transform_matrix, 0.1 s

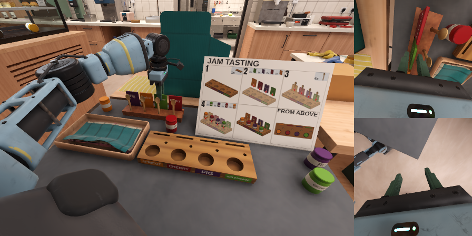R 358 -330 165, 1 0 -100, 91 -41 1, 60. L 610 481 94, -1 0 -100, -87 -48 1, 21. Base. Head 40 38. Camera 217 55 418, 60 51 -62, 64 -77 0
right matrix: 0.414 0.910 0.013 0.358 0.910 -0.414 0.003 -0.330 0.008 0.010 -1.000 0.165; gripper: 0.060
left matrix: 0.484 -0.875 -0.011 0.610 -0.875 -0.484 0.002 0.481 -0.007 0.009 -1.000 0.094; gripper: 0.021
base: 0.000 0.000 0.000
head: 0.699 0.663

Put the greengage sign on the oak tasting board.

right matrix: 0.414 0.910 0.012 0.358 0.910 -0.414 0.003 -0.330 0.007 0.010 -1.000 0.165
left matrix: 0.484 -0.875 -0.010 0.609 -0.875 -0.484 0.001 0.482 -0.006 0.008 -1.000 0.085
